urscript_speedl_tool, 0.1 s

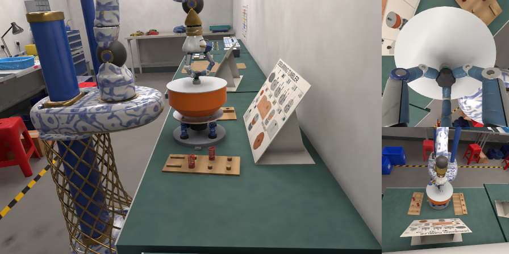R 6 258 1056, 0 100 -1, -100 0 -2, 29, tips 0 -23 131, 21 11 131, -17 13 131. Base. Camera 506, -2 40 91, 100 6 0

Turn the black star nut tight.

speedl(in_tool([0.000, 0.000, 0.000, 0.00, 0.00, 0.00]), a=5)
rq_move(229)
set_thumb([0.000, -0.026, 0.015])
set_index([0.042, 0.022, 0.035])
set_middle([-0.030, 0.028, 0.030])
set_base([0.000, 0.000, 0.00])
